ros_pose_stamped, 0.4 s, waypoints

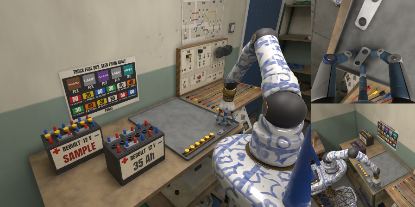R 430 -329 19, 1 0 -100, 100 1 1, 42, tips 0 -29 147, 25 15 147, -25 15 147. Base. Camera -104 615 666, 71 -55 -45, -63 -77 -4
pose: {position: {x: 0.4302, y: -0.3290, z: 0.0190}, orientation: {x: 0.705, y: 0.709, z: 0.005, w: 0.002}}
gripper: {position: 0.0422}
thumb: {thumb_x: 0.0000, thumb_y: -0.0290, thumb_z: 0.1467}
index: {index_x: 0.0252, index_y: 0.0145, index_z: 0.1467}
middle: {middle_x: -0.0253, middle_y: 0.0148, middle_z: 0.1467}
base: {forward: 0.0000, left: 0.0000, turn_left: 0.000}

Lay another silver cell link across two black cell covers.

pose: {position: {x: 0.4301, y: -0.3290, z: 0.0177}, orientation: {x: 0.705, y: 0.709, z: 0.006, w: 0.002}}
gripper: {position: 0.0156}
thumb: {thumb_x: 0.0000, thumb_y: -0.0172, thumb_z: 0.1467}
index: {index_x: 0.0144, index_y: 0.0084, index_z: 0.1467}
middle: {middle_x: -0.0125, middle_y: 0.0072, middle_z: 0.1468}
base: {forward: 0.0000, left: 0.0001, turn_left: 0.000}
